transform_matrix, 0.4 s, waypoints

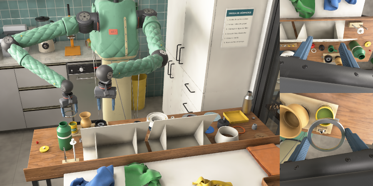R 490 -422 962, 1 0 -100, 41 -91 0, 85. L 918 -211 1233, 0 0 -100, -27 -96 0, 64. Base. Camera 2303 -352 2081, -85 20 -48, 23 97 1
right matrix: 0.911 0.412 0.005 0.490 0.412 -0.911 0.002 -0.422 0.006 0.000 -1.000 0.962; gripper: 0.085
left matrix: 0.963 -0.268 -0.003 0.918 -0.268 -0.963 0.000 -0.211 -0.003 0.001 -1.000 1.233; gripper: 0.064
base: 0.000 0.000 0.000

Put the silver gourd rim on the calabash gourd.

right matrix: 0.991 0.133 0.005 0.495 0.133 -0.991 0.003 -0.344 0.005 -0.002 -1.000 0.989; gripper: 0.075
left matrix: 0.963 -0.268 -0.002 0.919 -0.268 -0.963 -0.003 -0.211 -0.001 0.004 -1.000 1.232
